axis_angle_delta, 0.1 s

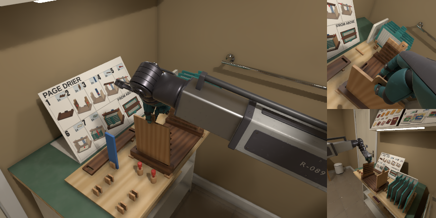R 686 86 220, 12 10 -99, 30 -95 -6, 4, tips 14 39 122, 23 59 122, 5 55 123, -8 29 64, -17 31 57. Base. Camera 240 524 695, 54 -61 -57, -74 -67 2

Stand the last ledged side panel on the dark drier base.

position: -0.1 0.6 0.0; rotation: -0.96 -0.28 0.00 2.3; gripper: 0.0; thumb: 0.0 1.6 -0.7; index: 0.0 -0.4 -0.1; middle: 0.0 -1.2 -0.6; ring: 0.0 0.0 -0.1; little: 0.1 0.0 0.2
base: 0.0 0.0 0.0
